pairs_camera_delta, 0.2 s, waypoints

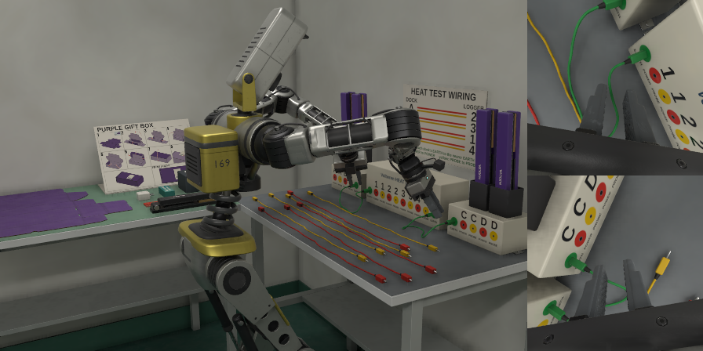R 509 106 1649, 54 84 11, -43 38 -82, 21. L 328 22 2020, 28 72 64, 95 -14 -26, 21. Base. Camera 1401, -3 -97 -23

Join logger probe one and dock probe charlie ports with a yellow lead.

R: position x=-8 y=+5 z=-4 rotation rx=-1.9 ry=+8.5 rz=+3.4 | L: position x=-31 y=-4 z=+43 rotation rx=+0.0 ry=-9.3 rz=+0.4 | base forward=+0 left=+0 turn_left=+0.0
